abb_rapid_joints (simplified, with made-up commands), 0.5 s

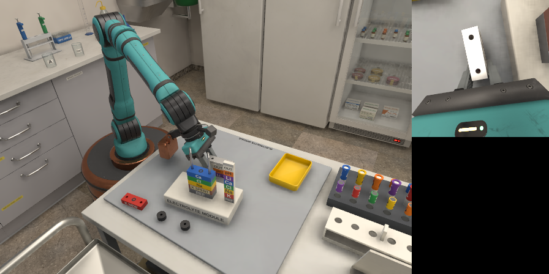R joints -2 13 94 18 50 140, 864 88 29, 39 26 -88, 55 -84 0, 30. Camera 1478 -254 649, -72 38 -58, 50 86 -7
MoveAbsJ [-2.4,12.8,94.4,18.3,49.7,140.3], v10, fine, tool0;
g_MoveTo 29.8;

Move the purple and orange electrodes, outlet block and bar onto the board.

MoveAbsJ [-2.5,12.9,94.4,18.3,49.7,140.3], v10, fine, tool0;
g_MoveTo 43.7;
